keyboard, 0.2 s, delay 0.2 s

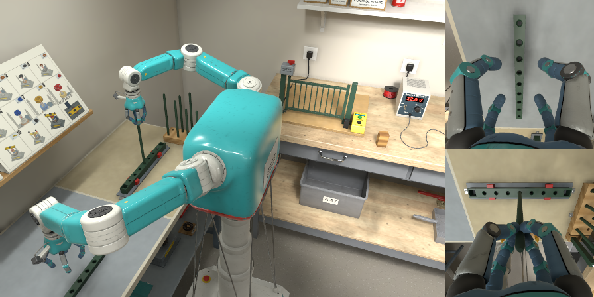R -374 862 1377, -1 100 0, 91 0 41, 6, tips 0 -9 122, 10 0 123, 0 10 123, -9 0 123. L -503 983 753, 1 100 0, -90 1 -44, 68, tips 0 41 123, 41 0 123, 0 -41 123, -41 0 123. Base. Camera 1132, -1 59 81, 100 1 0

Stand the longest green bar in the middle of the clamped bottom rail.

R> f2 x6 thumb 0 -2 2 index 3 0 3 middle 0 3 3 ring -2 0 2
